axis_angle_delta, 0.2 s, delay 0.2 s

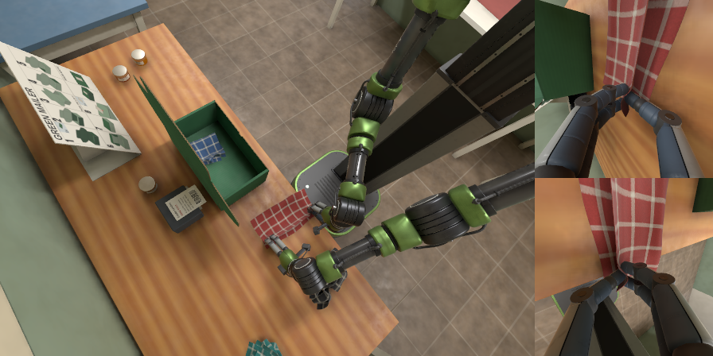R 426 -9 28, 0 -53 -85, 0 -85 53, 0, tips 0 -6 146, 12 4 147, -12 3 147. L 626 -17 33, 0 -79 -62, 0 62 -79, 0, tips 0 9 146, 12 -2 147, -12 -2 147. Base. Camera 766 -32 934, -28 -19 -94, -79 60 12

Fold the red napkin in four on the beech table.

right position: 0.0 0.0 0.0; gripper: 0.4; thumb: 0.0 -0.6 -0.1; index: 0.0 0.6 -0.1; middle: 0.0 0.7 0.0
left position: 0.0 0.0 0.0; gripper: 0.4; thumb: 0.0 0.2 -0.1; index: 0.0 -0.9 0.0; middle: 0.0 -0.9 0.0
base: 0.0 0.0 0.0
